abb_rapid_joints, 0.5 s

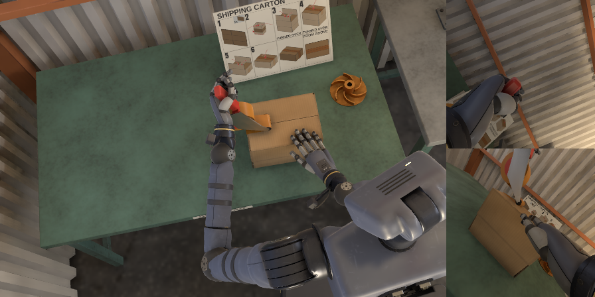R joints 20 20 -79 103 -41 -66 81, 432 34 126, 47 10 -88, 86 19 48, 31, tips 55 104 74, 27 145 95, 4 155 100, -18 146 96, -40 124 84. L joints 15 33 -18 102 71 1 69, 623 193 451, 47 -81 35, -87 -49 1, 0, tips 22 -71 100, 22 -75 127, 5 -32 80, -9 -28 77, -31 -88 110. Torso joints 855. Base. Camera -91 281 1674, 39 1 -92, -27 -95 -12
T_ROB_R: MoveAbsJ [19.9,20.4,-78.6,103.3,-40.6,-65.8,81.2], vmax, fine, tool0;
T_ROB_R: g_MoveTo 31.5;
T_ROB_R: Set_thumb [55.4,103.7,74.0];
T_ROB_R: Set_index [26.8,145.1,94.7];
T_ROB_R: Set_middle [3.7,155.3,99.9];
T_ROB_R: Set_ring [-17.9,146.4,95.8];
T_ROB_R: Set_little [-40.1,123.7,83.8];
T_ROB_L: MoveAbsJ [14.6,32.7,-17.6,102.2,70.6,0.8,68.8], vmax, fine, tool0;
T_ROB_L: g_MoveTo 0.0;
T_ROB_L: Set_thumb [21.5,-70.6,100.2];
T_ROB_L: Set_index [22.1,-75.3,127.0];
T_ROB_L: Set_middle [4.8,-31.8,80.0];
T_ROB_L: Set_ring [-8.8,-27.6,77.0];
T_ROB_L: Set_little [-30.8,-88.3,109.7];
Set_torso [854.7];
Set_base [0.0,0.0,0.0];

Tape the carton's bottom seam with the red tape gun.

T_ROB_R: MoveAbsJ [20.2,20.3,-78.3,102.6,-37.5,-65.4,80.2], vmax, fine, tool0;
T_ROB_R: g_MoveTo 28.1;
T_ROB_R: Set_thumb [55.0,103.6,74.1];
T_ROB_R: Set_index [26.9,139.1,101.7];
T_ROB_R: Set_middle [5.8,154.3,96.8];
T_ROB_R: Set_ring [-16.8,141.5,101.7];
T_ROB_R: Set_little [-39.1,120.0,87.8];
T_ROB_L: MoveAbsJ [13.1,7.3,-10.1,109.5,39.1,-22.2,64.4], vmax, fine, tool0;
T_ROB_L: Set_thumb [23.1,-86.3,83.7];
T_ROB_L: Set_index [21.0,-61.5,126.2];
T_ROB_L: Set_middle [5.7,-30.1,74.8];
T_ROB_L: Set_ring [-8.6,-25.2,73.8];
T_ROB_L: Set_little [-31.3,-89.2,109.7];
